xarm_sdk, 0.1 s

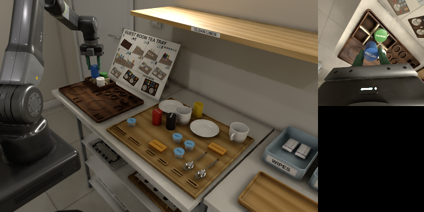R 549 301 979, 0 0 -100, 64 -77 0, 41. Base. Camera -119 -700 1459, 66 54 -52, 65 -76 4
arm.set_servo_cartesian([548.7, 300.7, 978.6, 179.8, 0.2, 39.6])
arm.set_gripper_position(319)
base.move(0.0, 0.0, 0.0)

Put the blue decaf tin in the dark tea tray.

arm.set_servo_cartesian([548.8, 300.7, 969.1, 179.9, 0.0, 39.6])
arm.set_gripper_position(244)
base.move(0.1, -0.1, 0.0)
